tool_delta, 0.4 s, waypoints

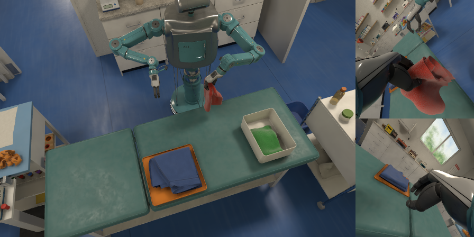R -224 1290 1032, 2 92 -39, 4 -39 -92, 26, tips 15 27 124, 21 67 126, 4 68 125. L 132 1250 1051, 0 100 0, 92 0 39, 11, tips 15 -35 123, 23 -60 125, 5 -62 125. Base. Camera 2253, -6 84 54, 100 7 0

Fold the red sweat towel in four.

R500500500500500500499t500500500i500499500m500500500 L494520493499496487489t503473488i497520491m500511495 B500500500
